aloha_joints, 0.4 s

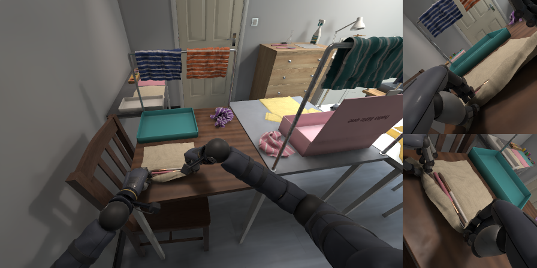R joints 41 24 -48 109 32 -80 27, 530 -42 841, 2 2 -100, 87 49 3, 0, tips 18 50 119, 16 61 125, 5 42 123, -12 48 122, -28 49 109. L joints 8 32 -33 118 -11 -48 45, 540 141 805, 51 -9 -85, -84 15 -52, 5, tips 15 -36 124, 21 -56 125, 4 -58 126, -13 -55 122, -28 -57 109. Torso joints 638. Base. Head -9 40. Camera 134 -14 1360, 76 -12 -64, -16 -99 0
[0.139, 0.560, -0.584, 2.064, -0.184, -0.838, 0.786, 0.06, 0.015, -0.036, 0.124, 0.021, -0.056, 0.125, 0.004, -0.058, 0.126, -0.013, -0.055, 0.122, -0.028, -0.057, 0.109, 0.714, 0.424, -0.842, 1.903, 0.562, -1.402, 0.469, 0.00, 0.018, 0.050, 0.119, 0.016, 0.061, 0.125, 0.005, 0.042, 0.123, -0.012, 0.048, 0.122, -0.028, 0.049, 0.109, 0.638, 0.000, 0.000, 0.000, -0.157, 0.690]

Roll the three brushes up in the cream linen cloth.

[0.136, 0.559, -0.585, 2.061, -0.186, -0.838, 0.787, 0.00, 0.015, -0.044, 0.125, 0.021, -0.048, 0.125, 0.004, -0.049, 0.125, -0.013, -0.047, 0.122, -0.028, -0.049, 0.109, 0.714, 0.425, -0.841, 1.906, 0.562, -1.404, 0.470, 0.00, 0.020, 0.074, 0.104, 0.020, 0.039, 0.116, 0.005, 0.035, 0.119, -0.012, 0.047, 0.122, -0.028, 0.049, 0.109, 0.637, 0.000, 0.000, 0.000, -0.157, 0.690]
